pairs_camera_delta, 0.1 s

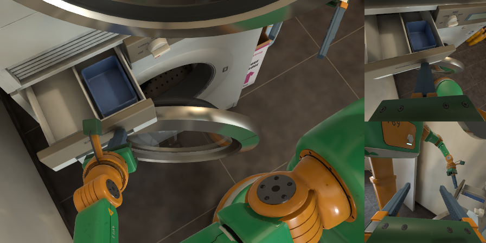R 205 -141 773, -40 89 -21, -92 -39 10, 80. L -119 27 841, 1 -36 93, 95 -29 -12, 0. Camera 883, 0 -30 -95

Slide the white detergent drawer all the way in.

R: position x=-1 y=-1 z=+1 rotation rx=-0.1 ry=-0.1 rz=+0.0 | L: position x=-28 y=-44 z=+14 rotation rx=+4.2 ry=-2.8 rz=+0.8
